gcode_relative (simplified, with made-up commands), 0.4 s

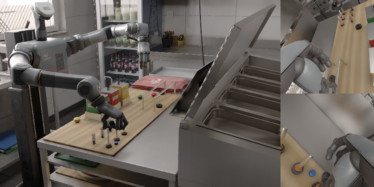R 749 -378 81, 0 0 -100, 98 21 0, 15, tips 18 25 108, 26 68 109, 6 44 75, -13 40 67. L 623 174 240, -1 0 -100, -57 82 1, 36, tips 17 -21 124, 26 -73 124, 6 -73 124, -13 -40 67. Base. Camera 1389 -1451 649, -41 86 -31, 90 43 -2

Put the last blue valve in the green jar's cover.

T1 G91 G1 X-0.7 Y0.3 Z-32.4 A0.4 B-0.2 C-2.1 S14.7
T2 G91 G1 X0.0 Y0.0 Z0.0 A0.0 B0.0 C0.0 S35.9
